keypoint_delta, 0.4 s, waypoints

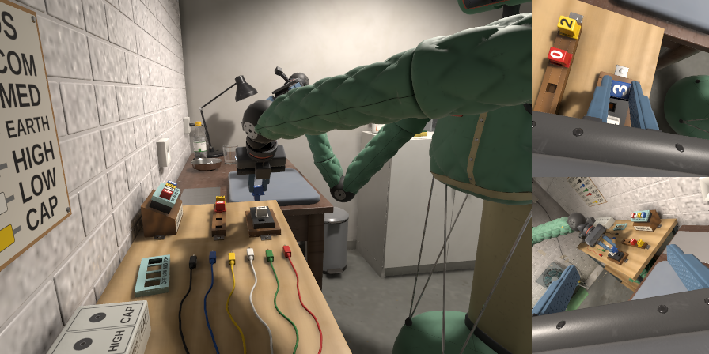R 44 20 1240, -43 23 -87, -79 38 49, 110. L -26 231 807, -10 82 56, 98 0 18, 23. Base. Camera 320, -1 25 97, 100 2 0

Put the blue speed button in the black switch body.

R500500500 L499515501485500496529500506 B500500500
